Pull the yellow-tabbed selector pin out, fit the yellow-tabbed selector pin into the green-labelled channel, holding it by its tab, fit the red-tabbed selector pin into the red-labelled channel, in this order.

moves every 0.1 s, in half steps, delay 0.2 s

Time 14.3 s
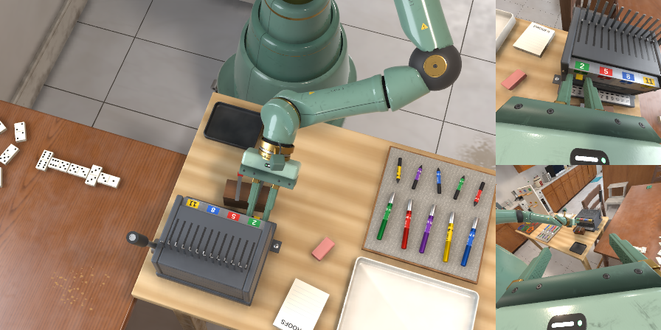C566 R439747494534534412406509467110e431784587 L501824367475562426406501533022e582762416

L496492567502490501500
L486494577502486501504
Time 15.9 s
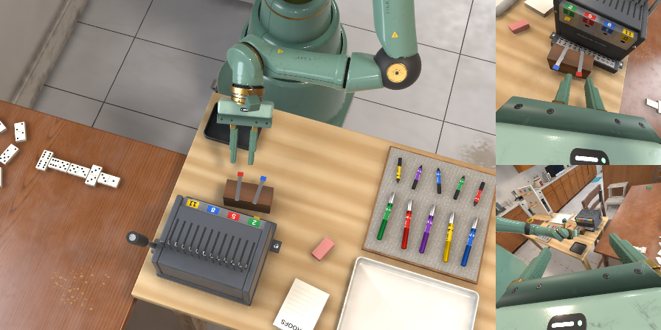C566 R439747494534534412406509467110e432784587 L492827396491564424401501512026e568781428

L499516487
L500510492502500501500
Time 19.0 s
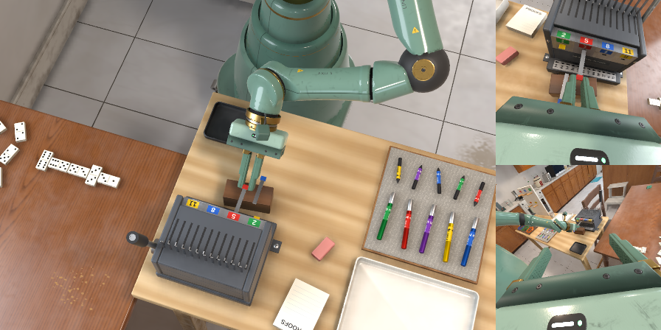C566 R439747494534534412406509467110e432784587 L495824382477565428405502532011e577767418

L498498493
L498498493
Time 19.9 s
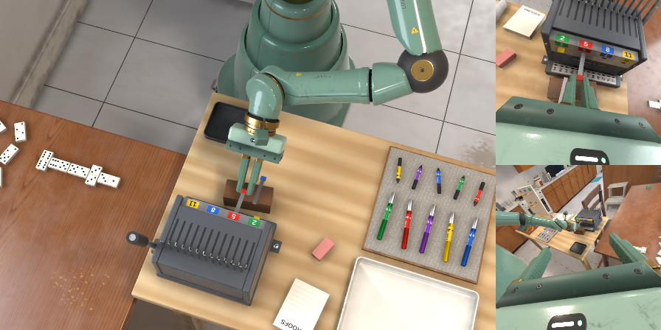C566 R439747494534534412406509467110e432784587 L494824380476565428405501533011e576767418

L492500477
L492500477
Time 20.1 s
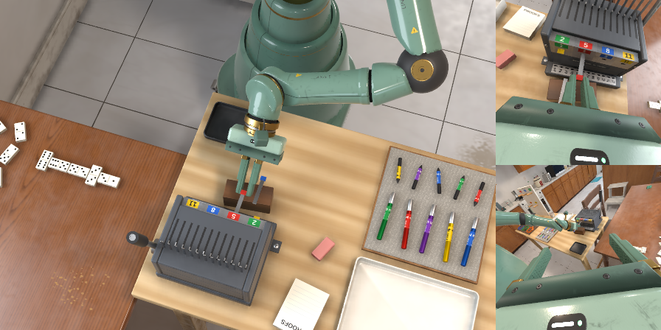C566 R439747494534533412406509467110e432784587 L493824378476565428405502533011e576767418

L492500477
L492498477
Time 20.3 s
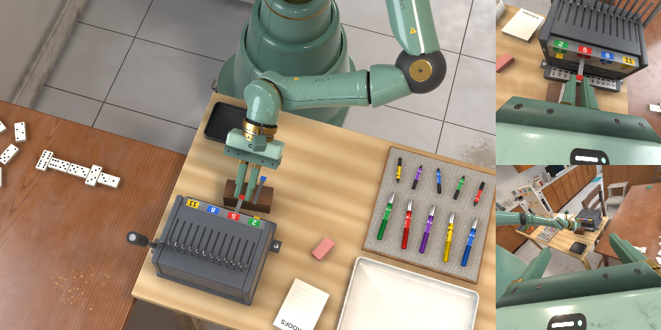C566 R439747494534534412406509467110e432784587 L492824376476565428405502532011e575767417

L492498475
L492498475
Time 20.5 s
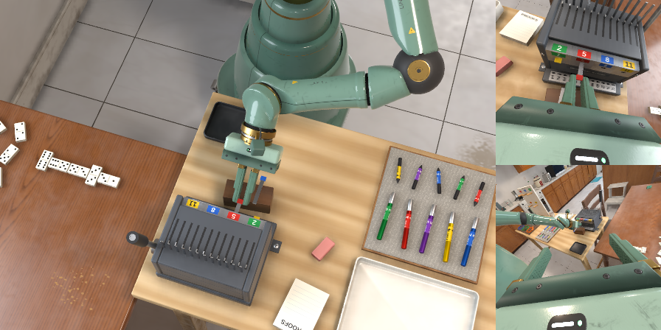C566 R439746494534533412406509467110e432784587 L492824374476565428405502533011e574767417

L492498477
L493498480
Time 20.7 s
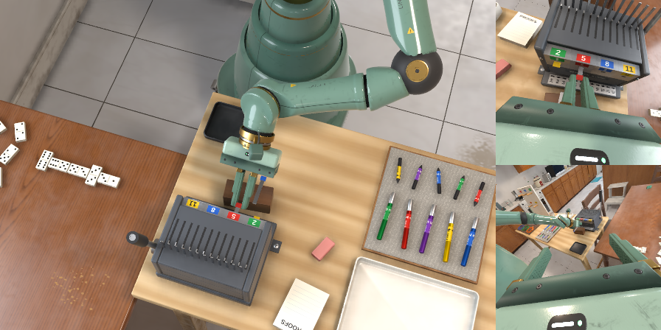C566 R439747494534533412406509467110e432784587 L491824371476565428405502533011e573767416

L496498484
L497498489
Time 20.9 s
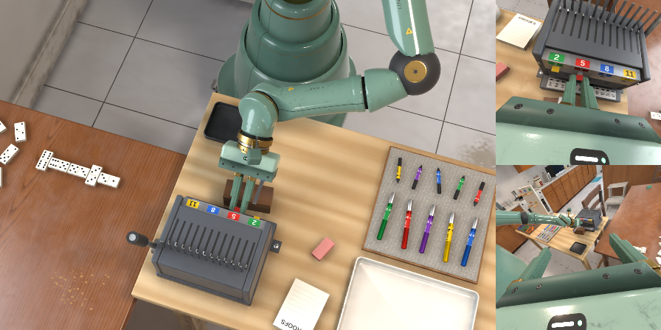C566 R439747494534534412406509467110e432784587 L490824369476565428405502533011e572767416

hold
hold
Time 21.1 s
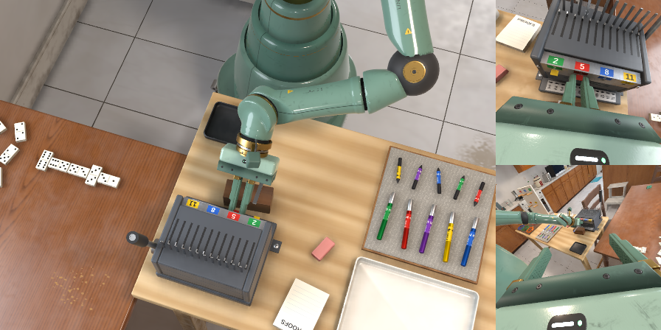C566 R439746494534533412406509467110e432784587 L490824369476565428405502533011e572767416

hold
L499498496
L501498498498500499511
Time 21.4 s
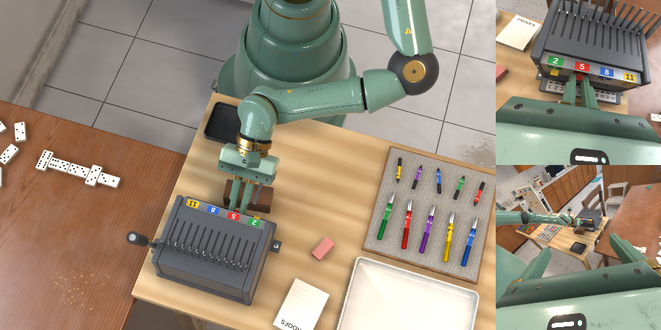C566 R439746494534533412406509467110e432784587 L490824369476565428405502533011e572767416

hold
hold
hold
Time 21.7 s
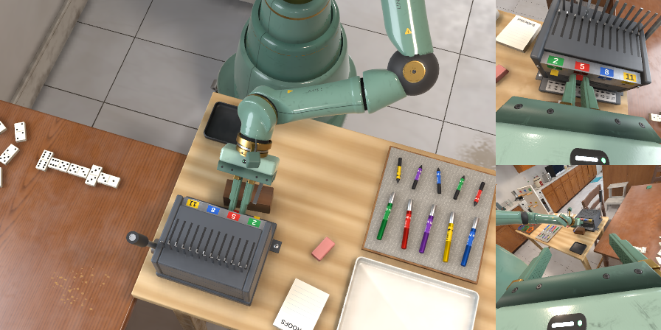C566 R439747494534533412406509467110e432784587 L490824369476565428405502533022e571767416

L502500501
L505500512
L512498526500500500507
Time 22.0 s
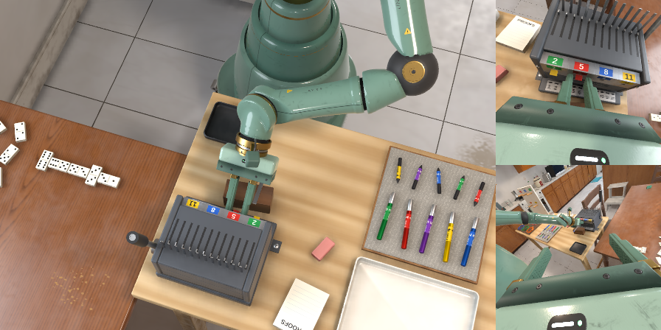C566 R439747494534533412406509467110e432784587 L490824369476565428405502533022e571767416

L518494542
L519486553500500500510
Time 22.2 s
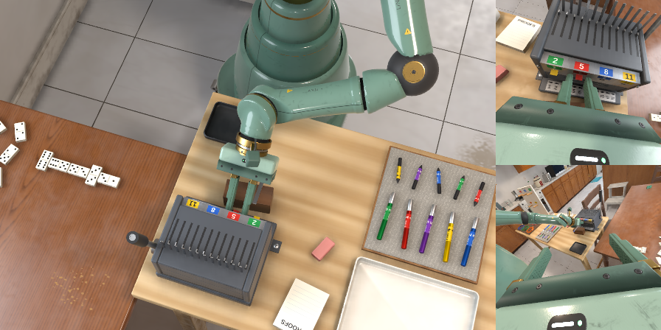C566 R439747494534534412406509467110e432784587 L490824370477565428405502532026e573767417

L522468564
L524452566
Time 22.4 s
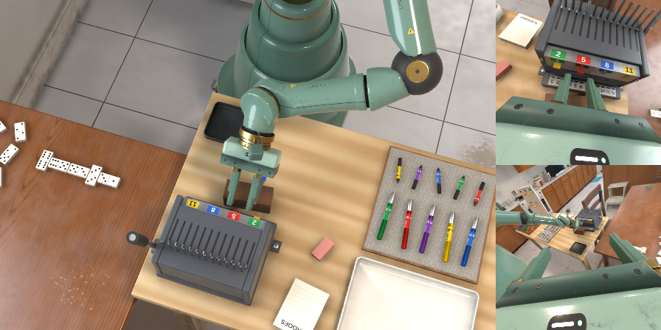C566 R439747494534533412406509467110e432784587 L492823375476565428405502533039e575766417

L520448557
L515454543
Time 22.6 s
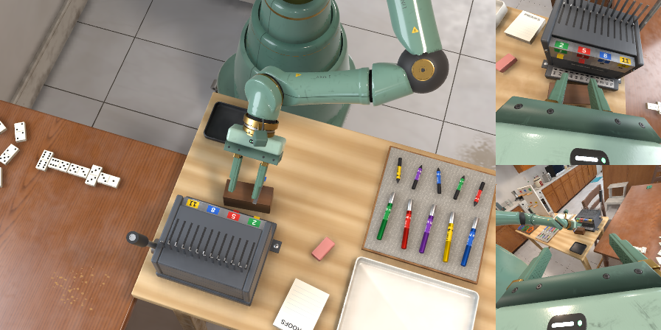C566 R439747494534533412406509467110e432784587 L495819382476565428406502533039e579765417

L509464529
L506474518
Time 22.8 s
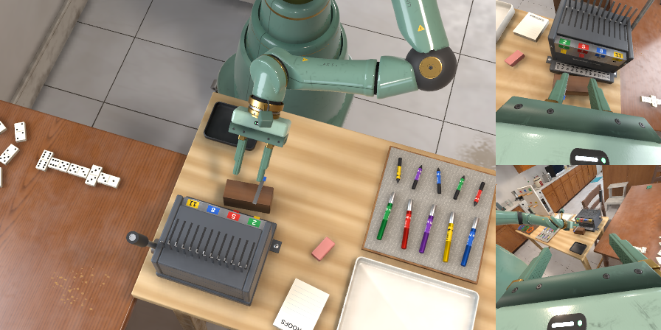C566 R439747494534533412406509467110e432784587 L496813387476565428406501533039e580764417

L504486509
hold
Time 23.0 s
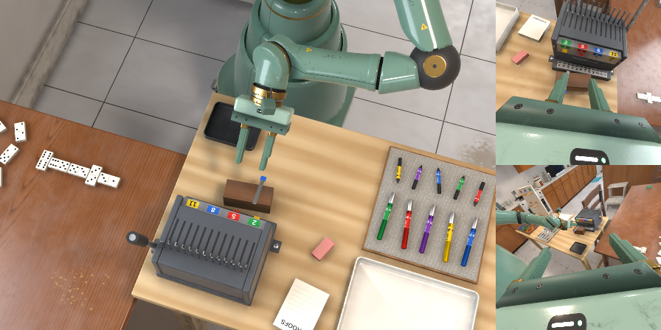C566 R439747494534533412406509467110e432784587 L497810390476565428405502533039e581763417

hold
hold
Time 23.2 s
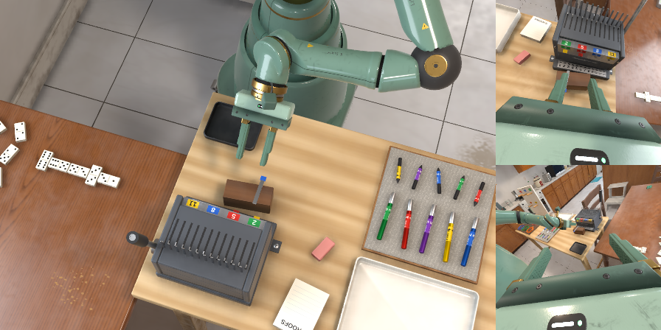C566 R439747494534533412406509467110e432784587 L498809391476565428405502532039e581763417

hold
L500498500
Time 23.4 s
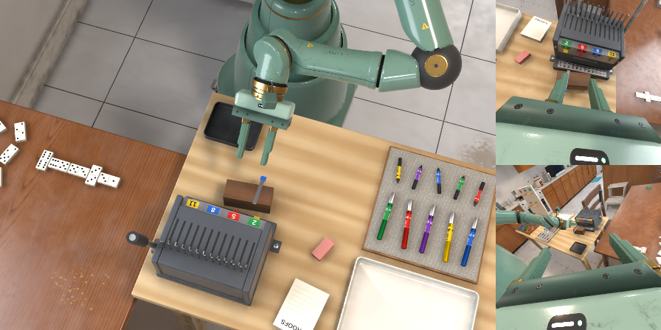C566 R439747494534534412406509467110e432784587 L498809391476565428405502532039e581763417

hold
hold
